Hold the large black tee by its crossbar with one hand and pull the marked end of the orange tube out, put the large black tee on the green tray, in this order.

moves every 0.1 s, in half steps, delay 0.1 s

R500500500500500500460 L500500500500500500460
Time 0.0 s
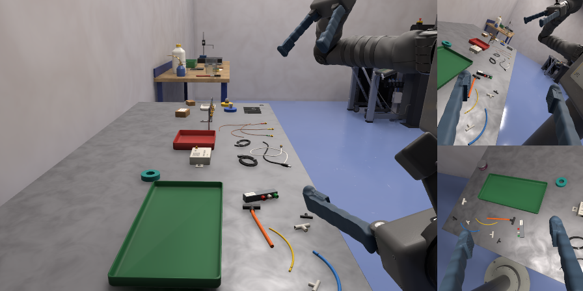C519 R548512455444573461454512588124e594515546 L546545345495507600594466507124e622580286

R489522494502490501460 L494512521492500501460
R473556486503476503460 L481532552481502505460
R460592480504464501500 L469550586468504507500
R453614475504456501500 L461562605460504508460
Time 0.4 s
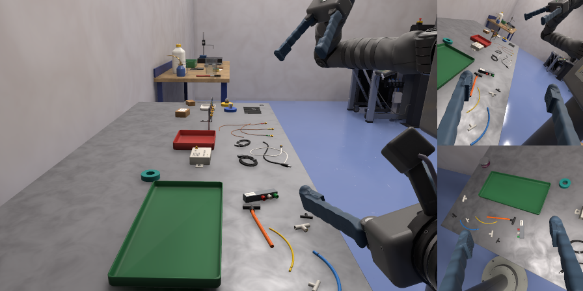C519 R545519454448574457445510583111e596521546 L544549352496515599595469508095e619579285

R453624472505452504460 L457564615454504509460e424482498
R453626469505450504475 L456564617453504510460e411482505
R452628471505450504500 L456564619453504510460e400482514
R450628472505450504500 L454564620453504510460e391478522
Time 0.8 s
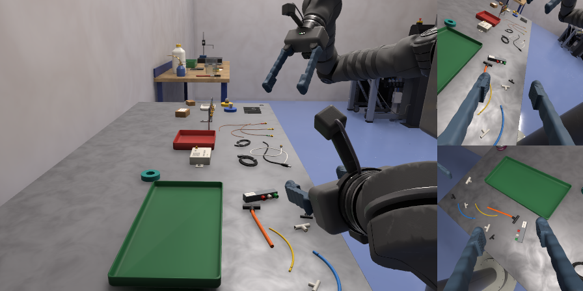C519 R538536450459575448427507568084e599531546 L538558368498536593596475512053e609577285

R449628474506450505500 L454564620451502512474e384478534
R449628474506450505500 L454564620451502512500e378476548
R450628469506450505500 L453566617453502513500e378476560
R452628471506450505500 L455570615454504512500e379474574
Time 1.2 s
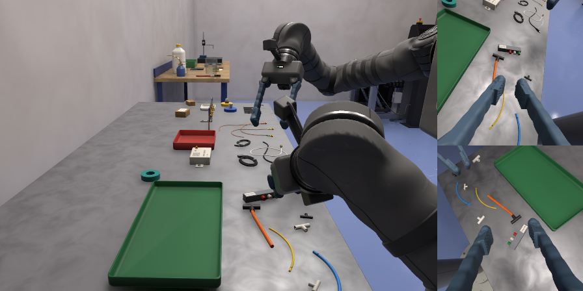C519 R529559445476576440409504542060e596543541 L530570390497562579598485515018e586572292

R454628468506450505500 L457574612453504510500e385474584
R458628466506450505500 L460580609453504510500e391474595
R468622463506452502500 L465582596456502510500
R476612463506456502500 L472582578460502511500
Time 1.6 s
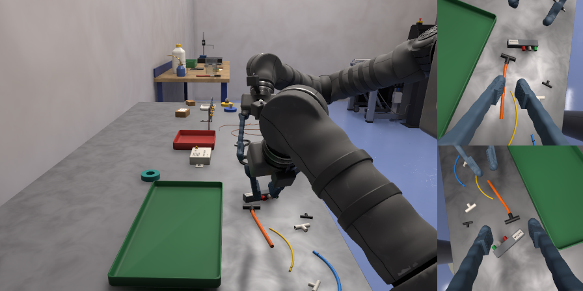C519 R523578440490577437402501518060e591548535 L524581406496578563599493514018e572569303

R486582470505468504500 L484566551470502509500e450478552
R492548481503482503500 L491542526
L497518510
hold
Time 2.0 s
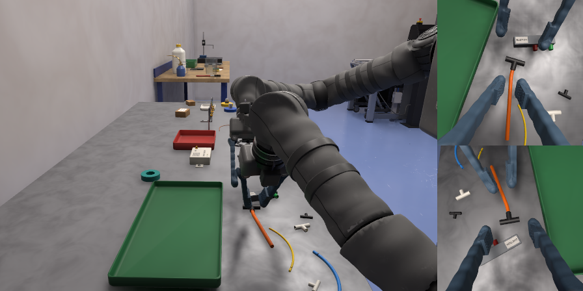C519 R520590435500579438400500500060e585551528 L521591414493586550599500514018e562566313

hold
hold
R503518484 L500518516500498500500
R503534468500498500500 L499536530e499510517
R503544458 L498548537500498500500e498508519
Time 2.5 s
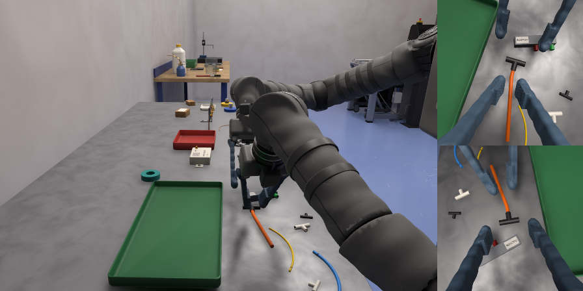C519 R520591435500579438400500500060e584552527 L521591415493587550599500514018e562566314

R500540462 L498546534e497506516
R501532467 L498536527
R502526476 L498528522500498500500
R501518483 L499518514
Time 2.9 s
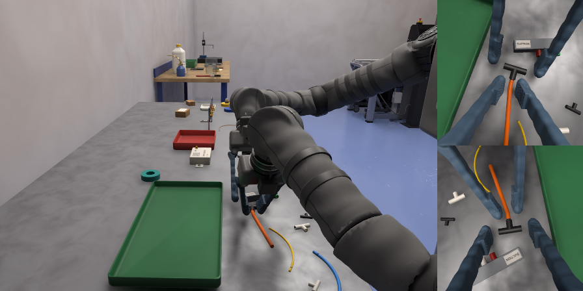C519 R521598428501579438400500499060e583556522 L520599421493587549599500515018e561567318

hold
hold
hold
hold
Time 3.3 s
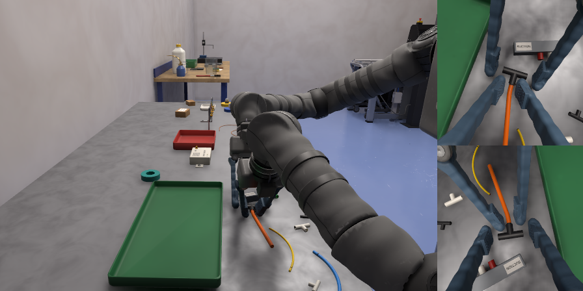C519 R521600426501579438400500499060e583557522 L520601422492587549599500515018e561568319

R500500500500500500460 L500500500500500500482
R500500500500500500460
R500500500500500500460
R500500500500500500460
R500500500500500500460
hold
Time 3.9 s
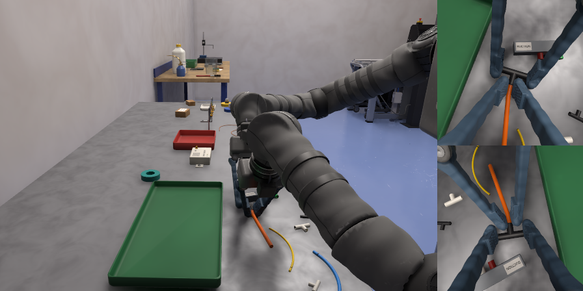C519 R521600426501579438400500499041e583557522 L520601422492587549599500515007e561568319

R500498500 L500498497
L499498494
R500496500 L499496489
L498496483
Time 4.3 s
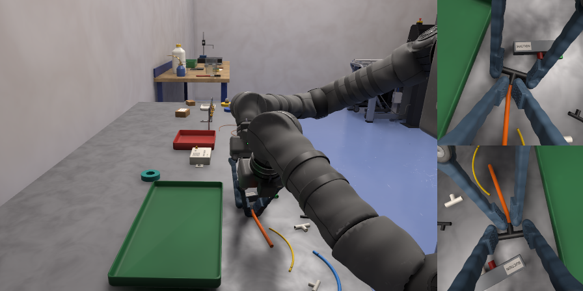C519 R521600426501579438400500499041e582557522 L521601422492587549599500515006e561568318

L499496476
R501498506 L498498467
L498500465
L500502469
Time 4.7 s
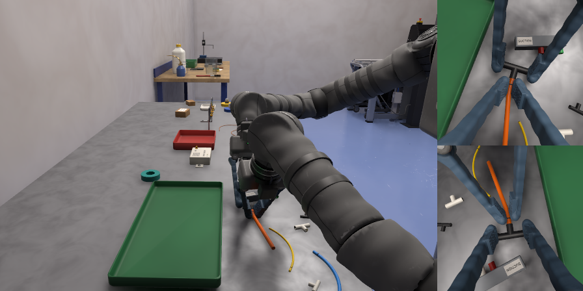C519 R521599426501579438400500499041e583556522 L520600418492587549599500516007e563567315

L501504480
hold
L499502494
hold
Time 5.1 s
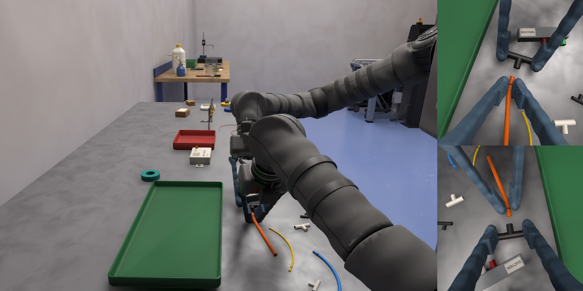C519 R521599427501579438400500499041e582556522 L520601415492587549599500515006e564567312

hold
hold
L500500500500500500516
hold
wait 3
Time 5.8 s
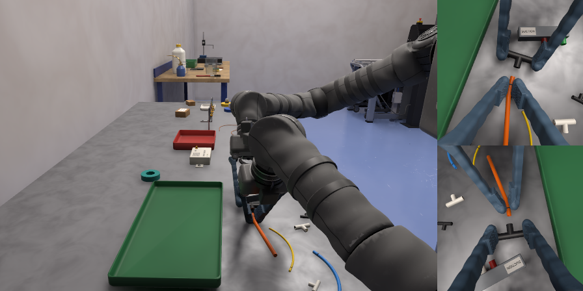C519 R521599426501579438400500499041e582556522 L520601415492587549599500515006e564567312

hold
R497496500 L501498498
R490476502500504500500 L503480487
R477454502500510500500 L509458474
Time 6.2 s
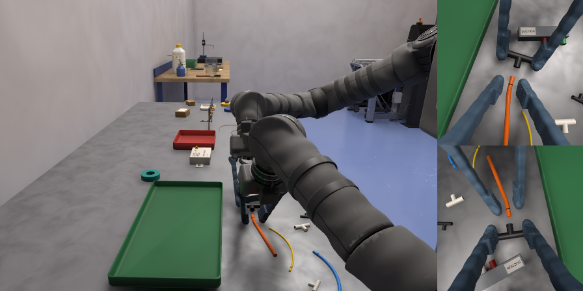C519 R521599427501579438400500499041e582556522 L521601415492587549599500515022e564567312

R451438503500522500500 L516434459
R422438501500534500500e473484483 L524418452e499466458
R398452499500544500500e467490468 L531410450
R384472496500548500500e465498458 L532406451
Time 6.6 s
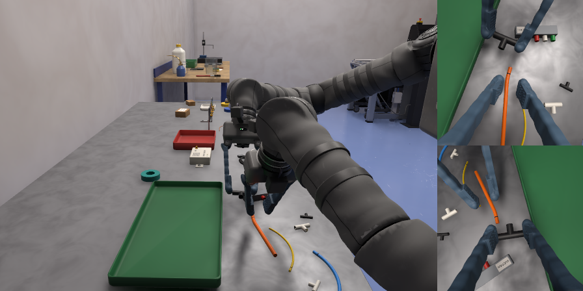C519 R512590427493579439401500512041e580553521 L523590409492587549599500516022e563563307

R379494494502548501500 L531412456
R381512493500548503500 L526426462
R397530493500544503500 L519450474
R416542496500538503500
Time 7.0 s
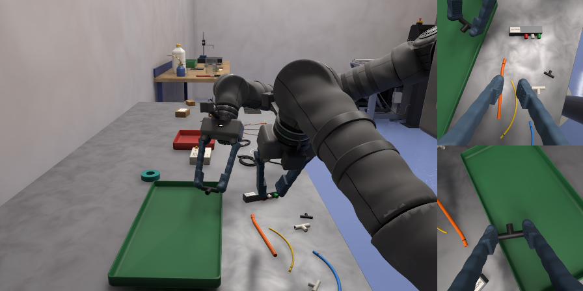C519 R491589426476579443408501540041e572553512 L528575401492587549599500516022e563555300

R440546497
R460546498502514501500
R477540499
R487532500
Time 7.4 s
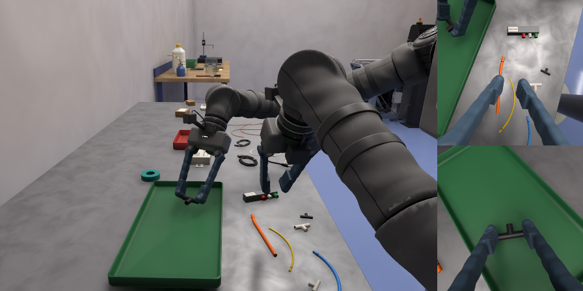C519 R483595426470579446413501549041e571555508 L529574400492587549599500515022e562554299

R494520501
hold
hold
hold
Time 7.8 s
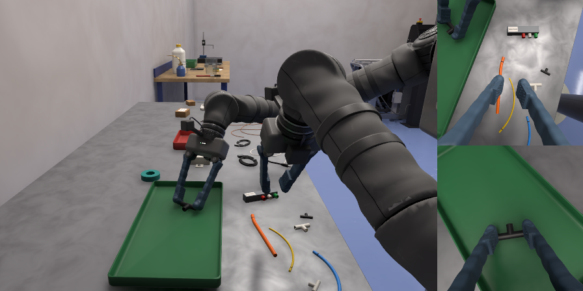C519 R482599426469579447413500550041e571557506 L529574401492587549599500515022e562554299

hold
R500500500500500500525
hold
hold
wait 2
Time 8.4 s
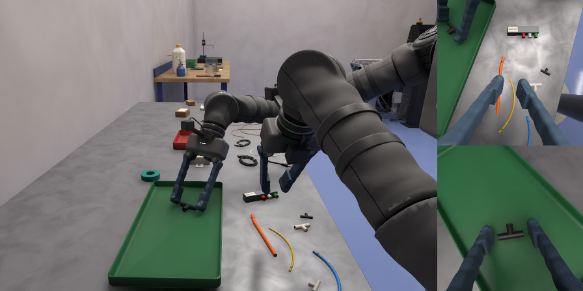C519 R482599426469579447413500550066e571557506 L529574401492587549599500515022e562554299

hold
R505486507
R514460517
R529430531
R546410545e522472562
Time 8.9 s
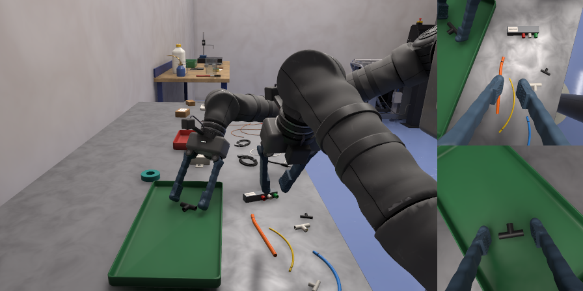C519 R483597426469579447413500550066e572556507 L529574401492587549599500515022e562555299

R557404554
R561406558
R550424546
R531454528
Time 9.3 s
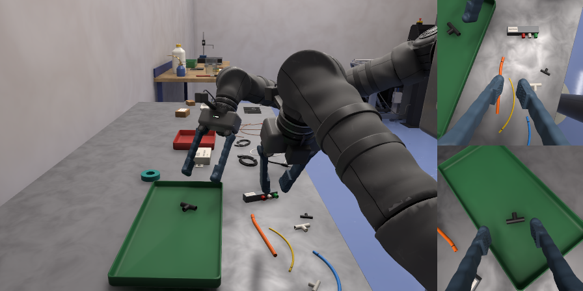C519 R491582434469579447414500550066e576551518 L529574401492587549599500515022e563555299

hold
hold
R502498501
hold
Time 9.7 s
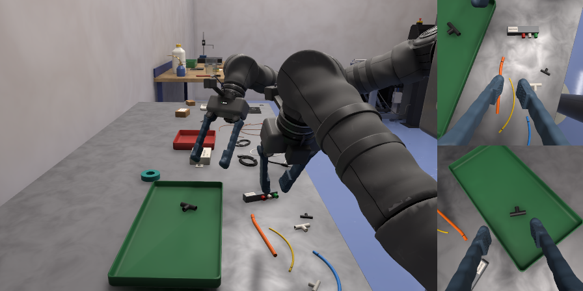C519 R495576438469579447413500550066e578549522 L529574401492587549599500515022e562555299

hold
hold
hold
hold
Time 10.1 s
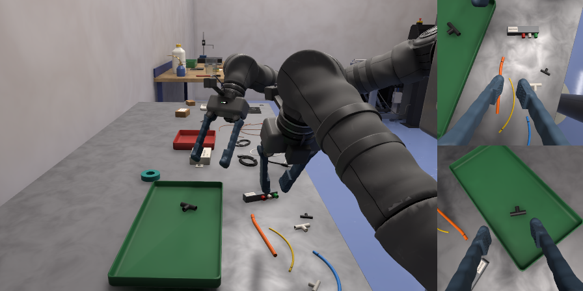C519 R495576438469579447413500550066e578548522 L529574401492587549599500515022e562554299

hold
hold
hold
hold
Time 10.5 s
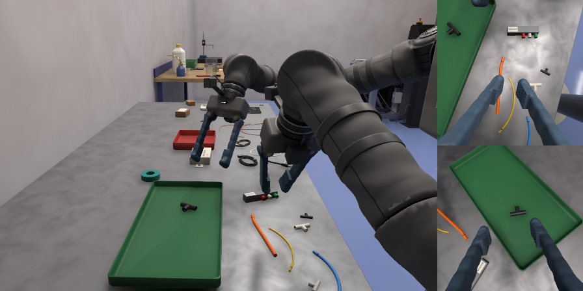C519 R495576438469579447413500550066e578548522 L529574401492587549599500515022e562554299

done
